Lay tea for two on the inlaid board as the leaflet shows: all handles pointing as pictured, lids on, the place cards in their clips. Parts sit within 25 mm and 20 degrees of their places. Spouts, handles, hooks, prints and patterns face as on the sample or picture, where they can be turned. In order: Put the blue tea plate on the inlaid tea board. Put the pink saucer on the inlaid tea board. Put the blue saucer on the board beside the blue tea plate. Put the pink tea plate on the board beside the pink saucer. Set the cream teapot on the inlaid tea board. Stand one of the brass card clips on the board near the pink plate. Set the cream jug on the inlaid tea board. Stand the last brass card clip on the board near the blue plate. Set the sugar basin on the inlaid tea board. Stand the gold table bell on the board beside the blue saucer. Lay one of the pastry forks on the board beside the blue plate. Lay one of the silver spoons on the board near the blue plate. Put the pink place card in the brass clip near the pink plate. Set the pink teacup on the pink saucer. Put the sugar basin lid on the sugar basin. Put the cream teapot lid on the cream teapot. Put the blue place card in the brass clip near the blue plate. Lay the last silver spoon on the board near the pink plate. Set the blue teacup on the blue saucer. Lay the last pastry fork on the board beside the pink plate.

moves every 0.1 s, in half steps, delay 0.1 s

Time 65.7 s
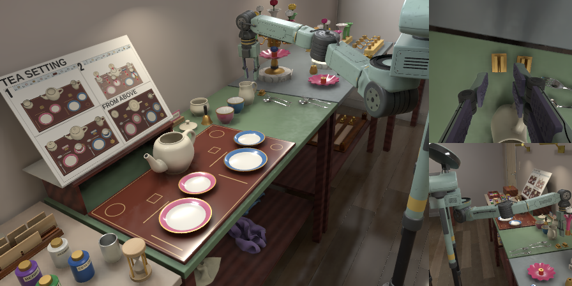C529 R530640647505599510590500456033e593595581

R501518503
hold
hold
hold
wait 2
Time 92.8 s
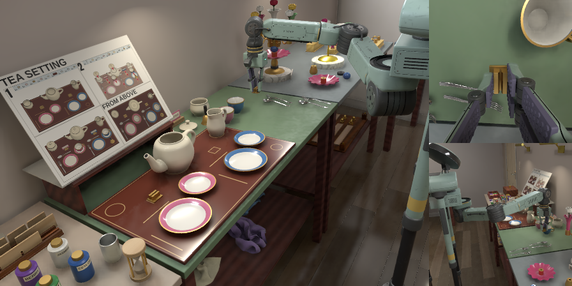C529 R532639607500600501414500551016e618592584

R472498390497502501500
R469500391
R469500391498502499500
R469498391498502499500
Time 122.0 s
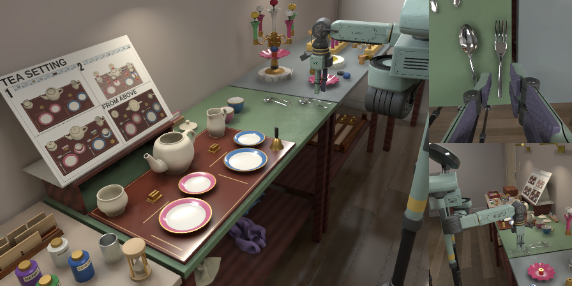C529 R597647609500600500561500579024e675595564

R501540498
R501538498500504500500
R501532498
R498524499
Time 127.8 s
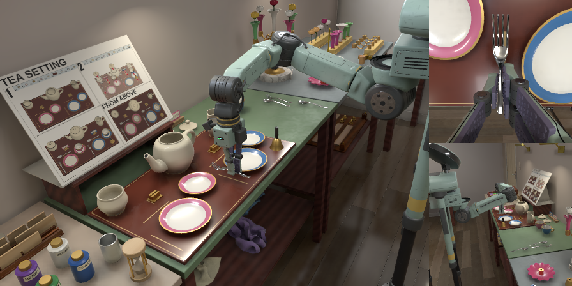C529 R501648472501600500557499582005e550585548

R500506500
R502516501
R502524501
R499526502
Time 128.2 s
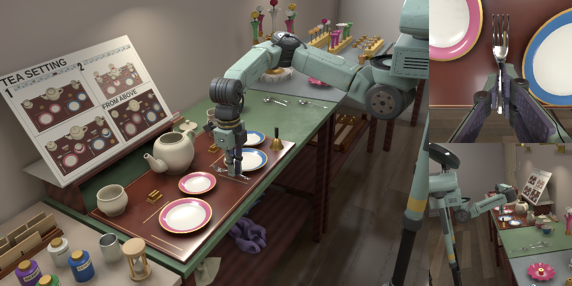C529 R501650472501600500557499582005e550585548

R500524500
R502518501
R502510501
R500504500499500502510
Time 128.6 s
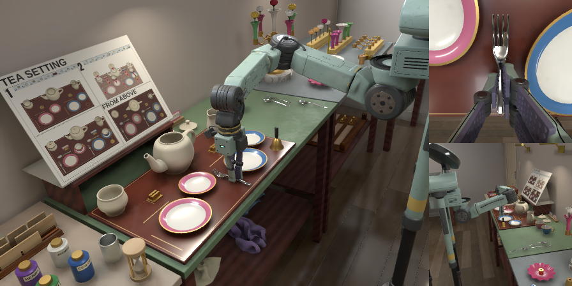C529 R501654473501600500557499582005e549587548

hold
R500500500500500500500
hold
hold
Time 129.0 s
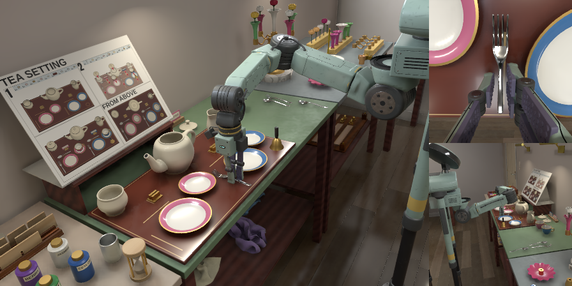C529 R501655473500600500557500582016e550588549

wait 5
R500492500
R501478503
R502454505
R508436512e514480508
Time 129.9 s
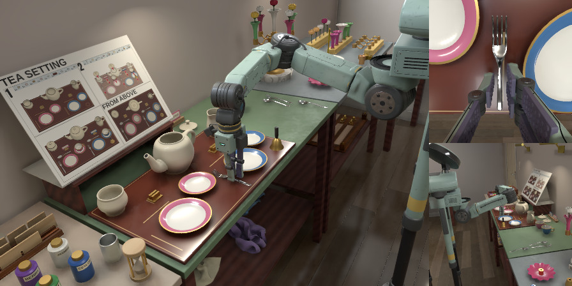C529 R501652473500600500557500582016e550587549

R521426530e530474522
R536432551500500500508
R549442568
R557456580
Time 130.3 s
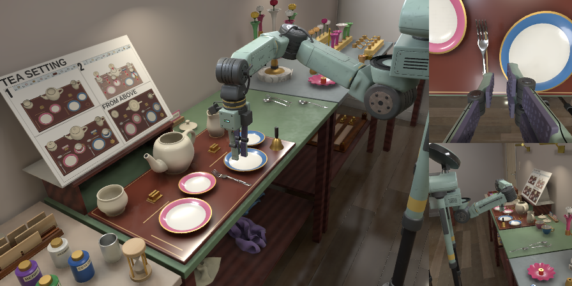C529 R507637481499600500557500582019e556581554

R561470586
R563478591
R564484589e590512561
R564490589
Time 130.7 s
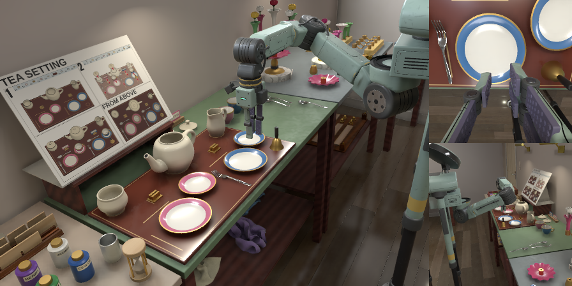C529 R520630499499600500557501582024e574578567

R564496589
R563498591
R563500591
R563502591
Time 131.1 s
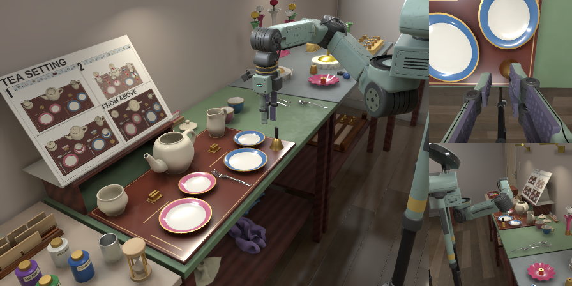C529 R533629518499600500557501582024e596583578

R563502591e612518520
R563502591e617504507
R564502589e614508499
R564504589e615498487
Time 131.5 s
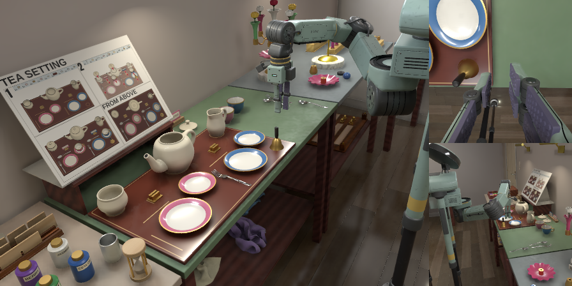C529 R547630537499600500557500582024e620587583

R562504589e608500482
R563502591e604500476
R565504592e598498469
R564506589e588502468
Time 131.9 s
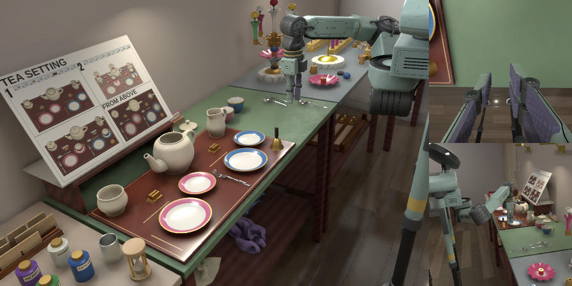C529 R561630556500600499557501582024e644588579

R562508589e579492462
R561510590e569498465
R564512589e558514471
R564518589e553506469
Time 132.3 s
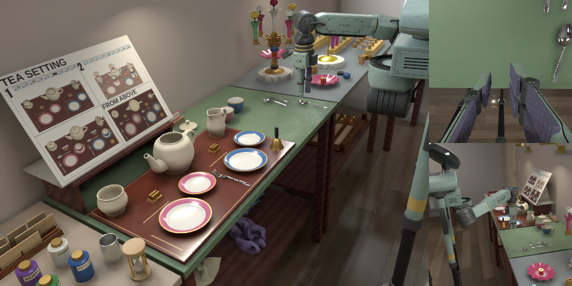C529 R574632576500600500557501582024e661587572

R561524586e545494468
R558530583e537506476
R550542571
R535548552
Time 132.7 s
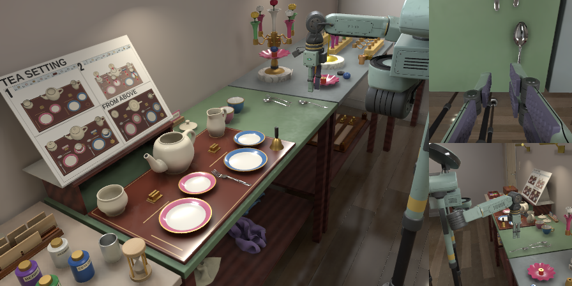C529 R587638594500600499557501582024e671589566

R519542529
R508532514
R501516503
hold
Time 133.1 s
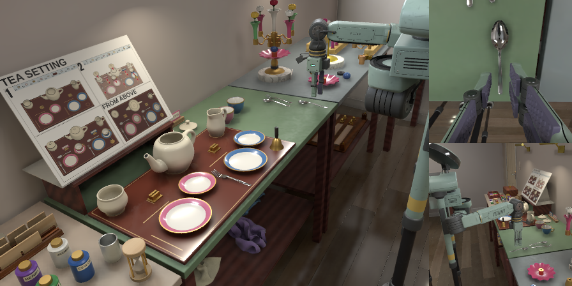C529 R591646599500600500557500582024e674595565

hold
R498500499
R498500499500498500500
hold
R500504500
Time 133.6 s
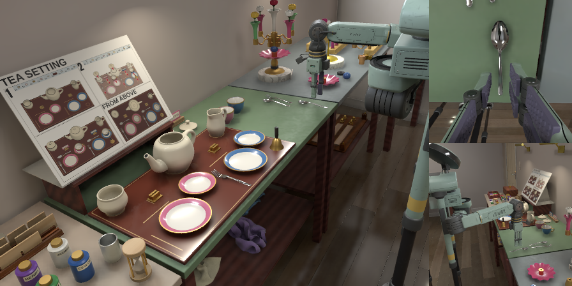C529 R591646599500600500557500582024e674595565

R500512500
R500524500
R500536500
R498540499
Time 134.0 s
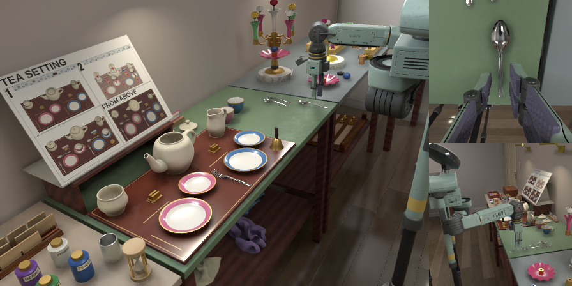C529 R591649599500600500556500583024e674596565

R498534499
R500528500
R500520500
R500514500
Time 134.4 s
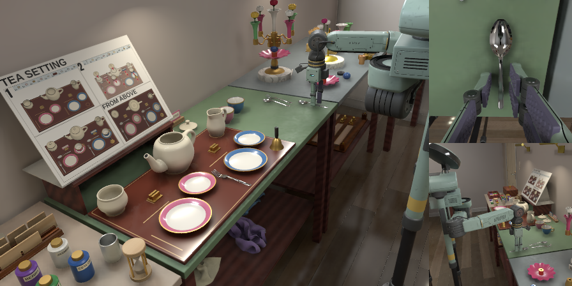C529 R591656599500600500556500583024e675600566

hold
hold
R500504500500500500490
R500504500500500500490
R500504500500500500490
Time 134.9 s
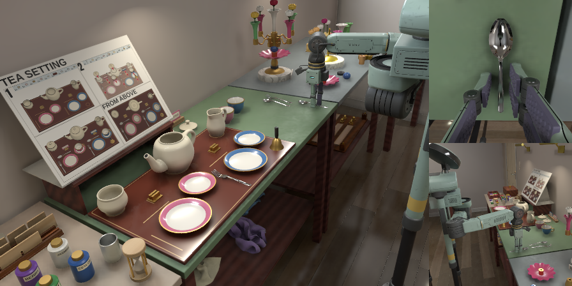C529 R591657599500600500556500583024e675600566

R500504500500500500478
hold
hold
hold
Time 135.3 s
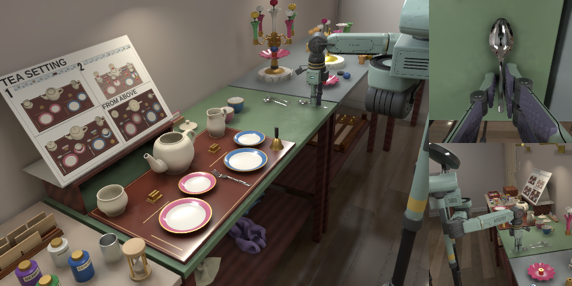C529 R591658599500600500556500583009e675600566

hold
hold
hold
R500490500
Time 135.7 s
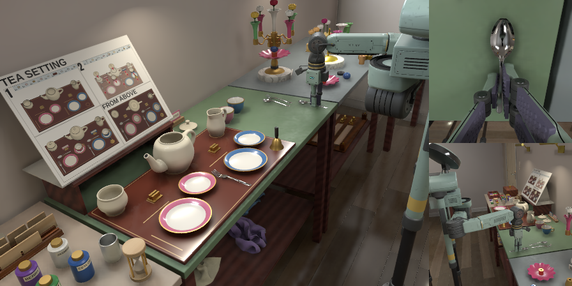C529 R591658599500600500557500583005e675600566

R499478497
R487468489500498500500
R473464475500494500500
R452466458500484500500
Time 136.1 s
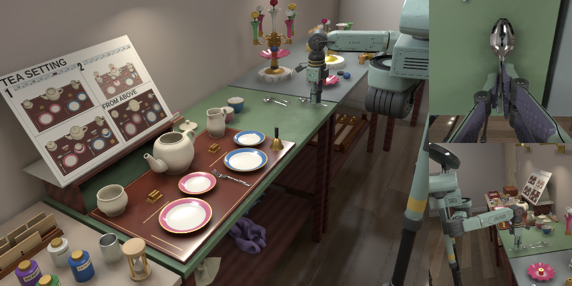C529 R590654598500600500556500583005e674598566

R436472443500474500500
R427478433500468500500
R426482431500464500500
R424486430498462499500
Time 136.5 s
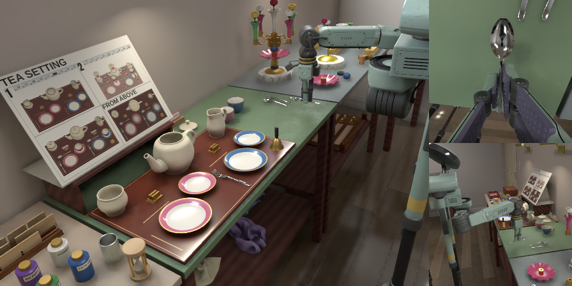C529 R578648587500600501541499591005e666594571

R422488429497462501500
R421490427499462502500
R422492429499462502500
R421494428500462500500e407496528
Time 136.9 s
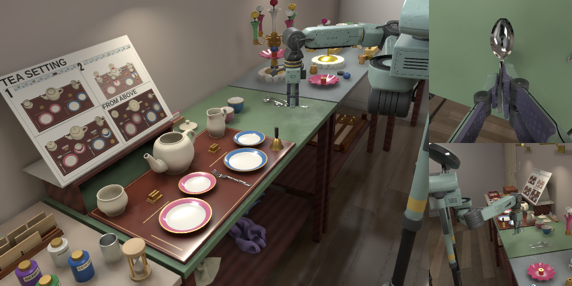C529 R561645572500600500515500599005e651591578

R422494429500462500500e403500524
R421494427499462502500
R422494429499462502500
R424496430500464500500
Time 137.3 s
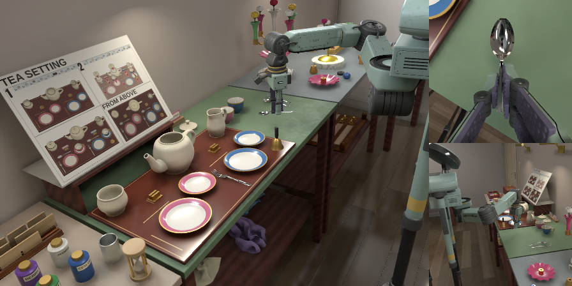C529 R544644556500600501486499599005e630590583

R421496427500462500500
R421496427499462502500
R422496429499462502500
R421498428499462502500
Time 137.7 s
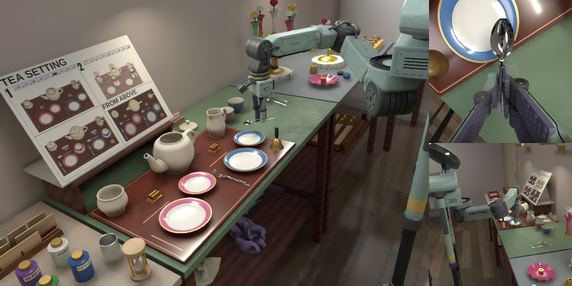C529 R528643541501600501460500592005e607589583

R421498427499462502500
R423500427499462502500
R422502429500462500500
R424504432500464500500
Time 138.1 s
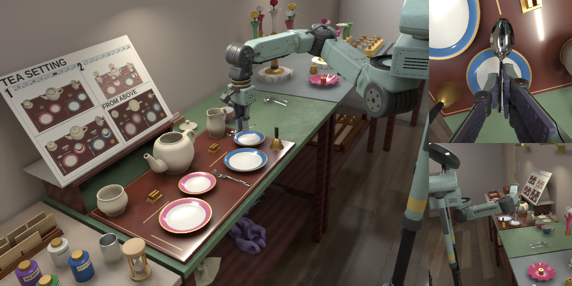C529 R511642526501600500436500577005e585589577

R424508432499466502500
R432514437499474502500
R445518449499484502500
R463520468499492502500
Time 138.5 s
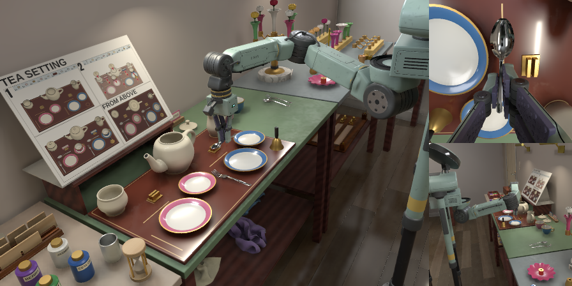C529 R496644511501600501419501559005e566590566

R481518484499496502500
R493512495
hold
hold
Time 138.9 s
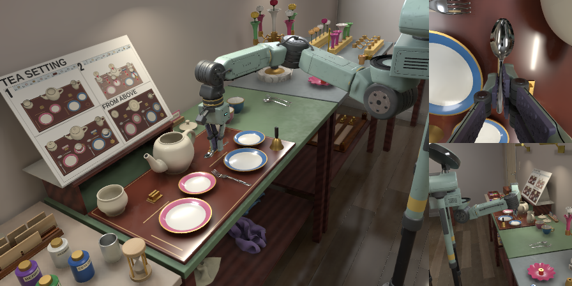C529 R490648507500600500417500555005e561592562

hold
hold
R500508500
R501516503
R501524503
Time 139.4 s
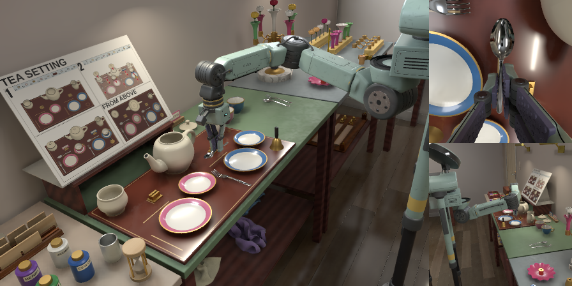C529 R490648506500600500417500555005e561593562

R499528502
R500526500
R500518500
R500508500
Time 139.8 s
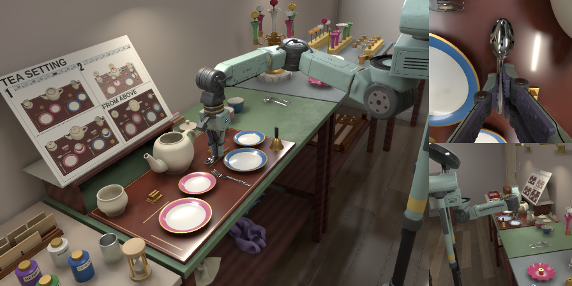C529 R490654507500600500417500555005e561595563

R500504500500500500510
hold
hold
hold
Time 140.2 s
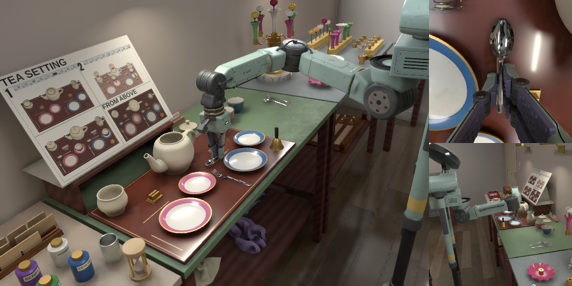C529 R490655507500600500417500555010e561596563

hold
hold
R500492500
R500482500
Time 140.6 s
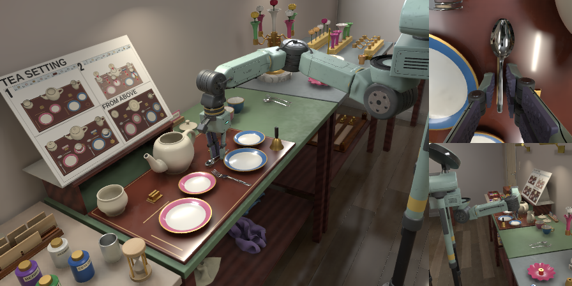C529 R490655507500600500417500555016e561596563

R504466501
R510450506500498500500
R521434512500496500500
R530422516499494502504
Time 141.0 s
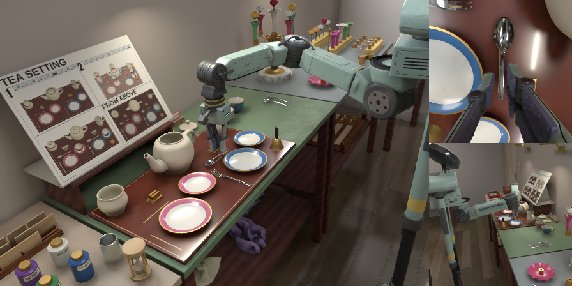C529 R492646508500600500416500555016e562592563

R535416520502492501500
R537416521502492501500
R532426517500494500500
R528438515501494498500
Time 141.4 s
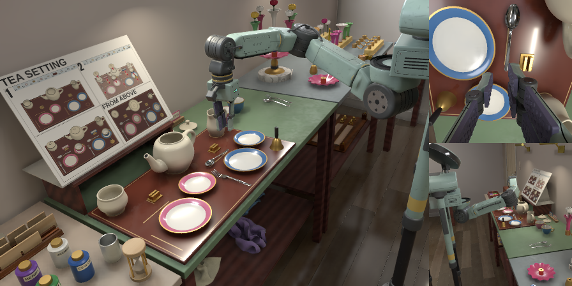C529 R499629512499600501414498550020e569584566

R517460511
R510476506
hold
hold
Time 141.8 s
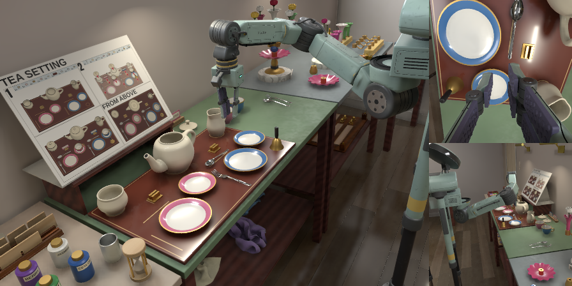C529 R503621513499600501412499548020e573580567

hold
hold
hold
B501503498
B503508494
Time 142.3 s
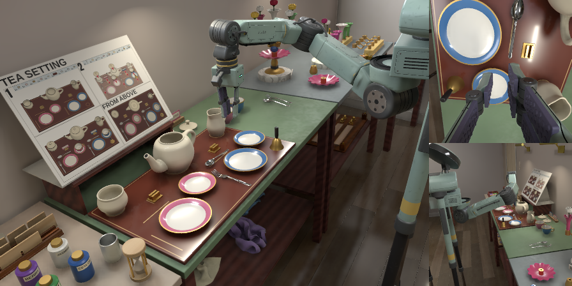C529 R503621514500600501413499548020e573580567

B506515490
B508522486
B510527483
B512531480
